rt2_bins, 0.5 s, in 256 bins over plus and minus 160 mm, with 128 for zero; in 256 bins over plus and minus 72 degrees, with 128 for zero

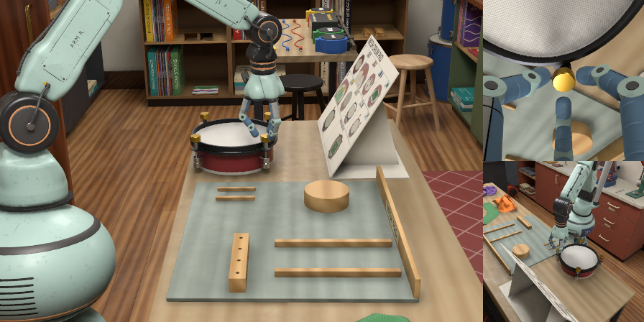R 243 -481 965, 1 -1 -100, 2 -100 1, 31, tips 0 -24 146, 21 11 146, -21 12 146. Base. Camera -1341 -509 1538, 92 5 -38, 4 -100 -3

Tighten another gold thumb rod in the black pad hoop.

0 128 128 119 128 128 128 198 128 128 128 128 129 128 128 128 128 128 128 128
